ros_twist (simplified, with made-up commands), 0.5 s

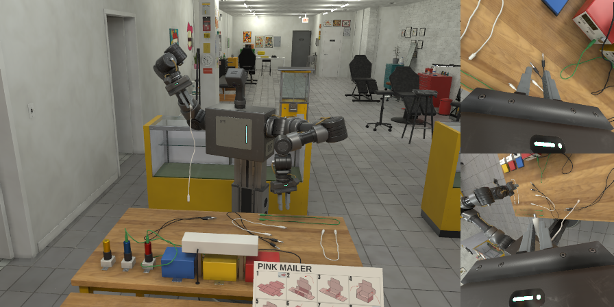R 483 -53 643, -12 48 -87, 39 -78 -49, 10. L 423 392 204, 10 10 -99, 71 -70 0, 23. Base. Camera 1944 862 943, -86 -42 -30, -44 90 0

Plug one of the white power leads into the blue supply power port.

right_twist: {linear: {x: 0.000, y: 0.000, z: 0.000}, angular: {x: 0.00, y: 0.00, z: 0.00}}
right_gripper: {position: 0.000}
left_twist: {linear: {x: 0.000, y: 0.000, z: 0.000}, angular: {x: 0.00, y: 0.00, z: 0.00}}
left_gripper: {position: 0.023}
cmd_vel: {linear: {x: 0.000, y: 0.000}, angular: {z: 0.000}}
